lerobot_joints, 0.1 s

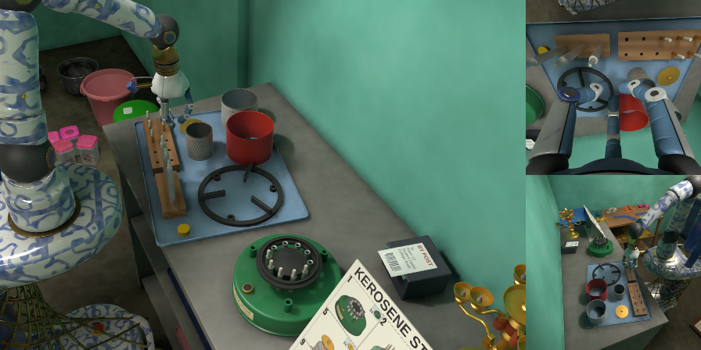R joints -74 13 -50 118 12 52 -42, 391 181 203, 3 1 -100, 51 86 2, 16, tips 0 -17 146, 14 8 146, -14 8 146. Torso joints 572. Base. Camera 284 -960 1052, 22 70 -68, 96 -26 4
{"j1.pos": -74.0, "j2.pos": 13.2, "j3.pos": -50.3, "j4.pos": 117.9, "j5.pos": 12.4, "j6.pos": 52.4, "j7.pos": -42.3, "grip.pos": 12, "thumb_x.pos": 0.0, "thumb_y.pos": -16.5, "thumb_z.pos": 146.3, "index_x.pos": 14.1, "index_y.pos": 8.3, "index_z.pos": 146.3, "middle_x.pos": -13.6, "middle_y.pos": 8.0, "middle_z.pos": 146.4, "t1.pos": 571.9, "forward.pos": 0.0, "left.pos": 0.0, "turn_left.pos": 0.0}

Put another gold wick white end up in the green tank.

{"j1.pos": -78.7, "j2.pos": 15.0, "j3.pos": -47.8, "j4.pos": 116.4, "j5.pos": 14.1, "j6.pos": 52.3, "j7.pos": -44.8, "grip.pos": 12, "thumb_x.pos": 0.0, "thumb_y.pos": -16.3, "thumb_z.pos": 146.4, "index_x.pos": 13.3, "index_y.pos": 7.7, "index_z.pos": 146.3, "middle_x.pos": -13.5, "middle_y.pos": 8.0, "middle_z.pos": 146.3, "t1.pos": 571.8, "forward.pos": 0.0, "left.pos": 0.0, "turn_left.pos": 0.0}
